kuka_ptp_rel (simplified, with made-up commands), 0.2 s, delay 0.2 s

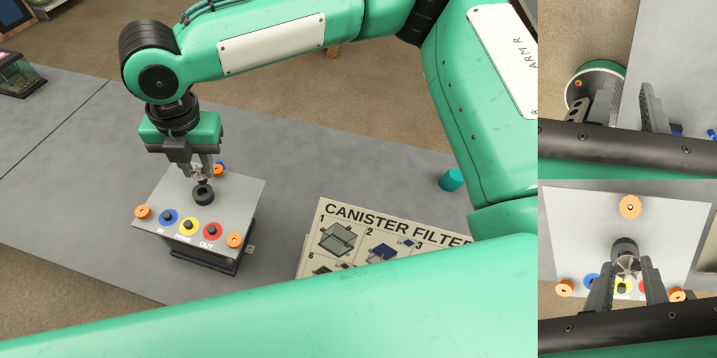R joints 102 11 -93 111 101 -86 113, 417 63 262, -1 -2 -100, -23 -97 2, 29. L joints 112 92 -94 119 -82 107 -90, 400 505 316, -1 0 -100, 88 -48 -1, 28. Torso joints 658. Base. Camera 124 -9 637, 55 -11 -83, -19 -98 0

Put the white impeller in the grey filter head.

R: PTP_REL {A1 0.00, A2 -0.21, A3 0.00, A4 -0.08, A5 0.01, A6 -0.02, A7 0.13}
R: GRIP(26.1)
L: PTP_REL {A1 -0.02, A2 0.11, A3 -0.03, A4 -0.08, A5 -0.04, A6 -0.04, A7 -0.19}
